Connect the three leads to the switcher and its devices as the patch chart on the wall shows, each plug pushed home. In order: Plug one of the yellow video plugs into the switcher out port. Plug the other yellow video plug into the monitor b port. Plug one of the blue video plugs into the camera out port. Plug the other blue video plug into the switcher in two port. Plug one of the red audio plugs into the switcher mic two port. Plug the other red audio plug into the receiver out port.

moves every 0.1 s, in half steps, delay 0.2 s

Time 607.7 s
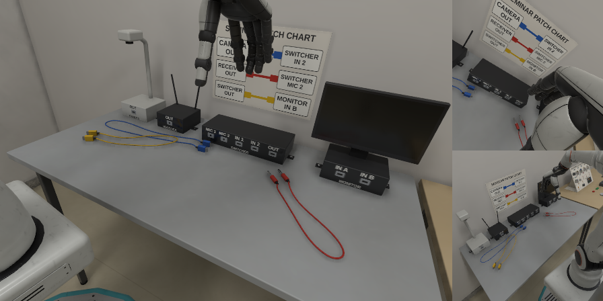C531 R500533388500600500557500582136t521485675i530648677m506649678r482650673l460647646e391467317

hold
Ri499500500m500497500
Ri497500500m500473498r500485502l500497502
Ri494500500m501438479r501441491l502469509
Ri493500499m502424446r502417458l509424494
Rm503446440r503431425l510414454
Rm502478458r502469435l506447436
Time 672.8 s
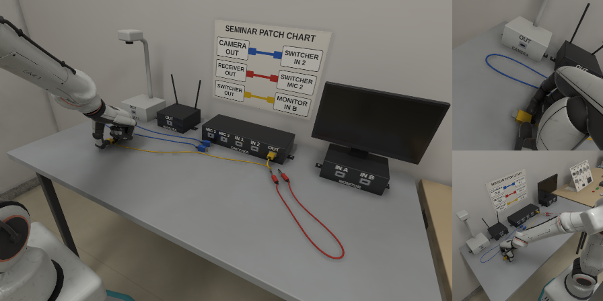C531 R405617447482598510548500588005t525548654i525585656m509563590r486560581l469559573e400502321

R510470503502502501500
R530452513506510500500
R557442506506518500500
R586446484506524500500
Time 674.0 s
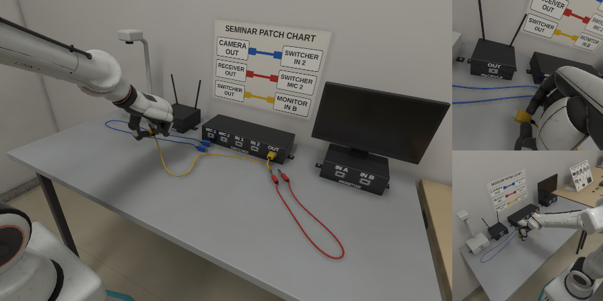C531 R454598426490596525584495554005t525548654i525586656m509564589r486561580l469560573e391504302

R603492422497534497500
R603494422496536499500
R603494422496536499500
R604496418494536498500
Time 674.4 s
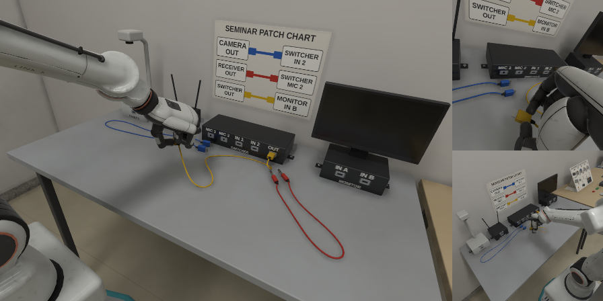C531 R474597412495596526594495534005t525548654i525586656m509564589r486561580l469560573e386505303

R602498418494534498500
R601496420494534498500
R599498419494534500500
R602498418496532501500
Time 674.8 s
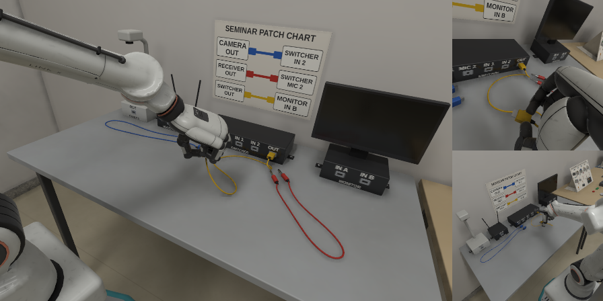C531 R499596392501597525600498507005t525548654i525586656m509564589r486561580l469560573e386503310

R599500419496530501500
R599500421494530500500
R599500421494530500500t500507497i502491495
R599500419496530499500
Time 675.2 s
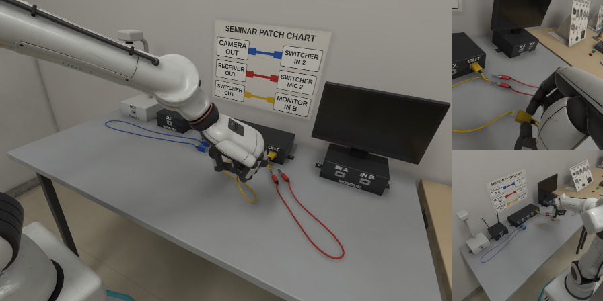C531 R518596377502597523599500487005t525548654i525586656m509564589r486561580l469560573e395502318

R601502420496528499500
R601504421496526499500
R604506423496526499500
R603508426496524499500
